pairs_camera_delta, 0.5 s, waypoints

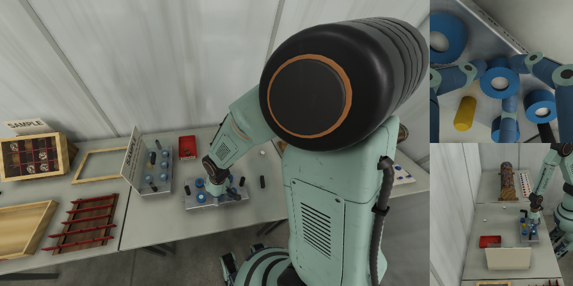R 10 223 648, 0 66 75, -94 26 -23, 34, tips 0 -25 145, 22 4 145, -16 21 145. Base. Camera 1519, 0 -66 -75

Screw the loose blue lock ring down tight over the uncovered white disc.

position x=-1 y=-3 z=+0 rotation rx=+0.1 ry=+0.4 rz=+0.7 grip=+8 thumb thumb_x=+0 thumb_y=-3 thumb_z=-1 index index_x=+3 index_y=+2 index_z=+0 middle middle_x=-3 middle_y=+3 middle_z=+0 | base forward=+0 left=+0 turn_left=+0.0
